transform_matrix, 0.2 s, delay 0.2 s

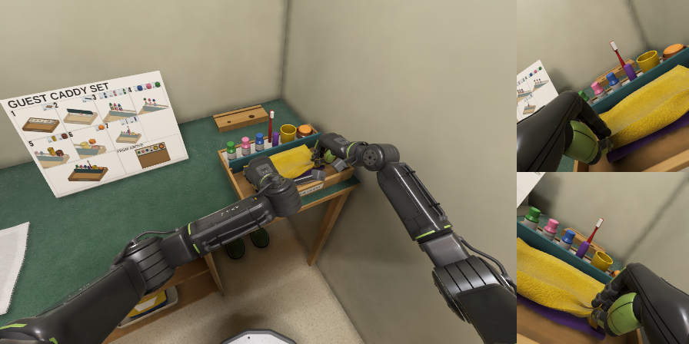R 636 -187 72, 29 28 -92, 84 38 38, 0, tips 15 32 124, 23 46 124, 4 45 125, -13 47 122, -28 49 109. L 547 -20 75, 39 3 -92, -84 -39 -37, 1, tips 14 -31 124, 17 -47 124, 5 -46 125, -13 -47 122, -28 -49 109. Base. Head 0 48. Camera 102 -2 600, 67 0 -75, 0 -100 0
right matrix: -0.454 0.843 0.287 0.636 0.882 0.380 0.277 -0.187 0.125 0.380 -0.917 0.072; gripper: 0.000; thumb: 0.015 0.032 0.124; index: 0.023 0.046 0.124; middle: 0.004 0.045 0.125; ring: -0.013 0.047 0.122; little: -0.028 0.049 0.109
left matrix: 0.371 -0.843 0.389 0.547 -0.920 -0.391 0.029 -0.020 0.128 -0.368 -0.921 0.075; gripper: 0.001; thumb: 0.014 -0.031 0.124; index: 0.017 -0.047 0.124; middle: 0.005 -0.046 0.125; ring: -0.013 -0.047 0.122; little: -0.028 -0.049 0.109
base: 0.000 0.000 0.000
head: -0.001 0.839

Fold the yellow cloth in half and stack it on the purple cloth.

right matrix: -0.455 0.840 0.295 0.632 0.882 0.380 0.278 -0.188 0.122 0.387 -0.914 0.068; thumb: 0.017 0.050 0.118; index: 0.020 0.037 0.120; middle: 0.005 0.041 0.123; ring: -0.013 0.048 0.122
left matrix: 0.370 -0.843 0.390 0.542 -0.921 -0.387 0.037 -0.022 0.119 -0.373 -0.920 0.070; gripper: 0.000; thumb: 0.017 -0.051 0.117; index: 0.020 -0.037 0.120; middle: 0.005 -0.041 0.122; ring: -0.013 -0.048 0.121
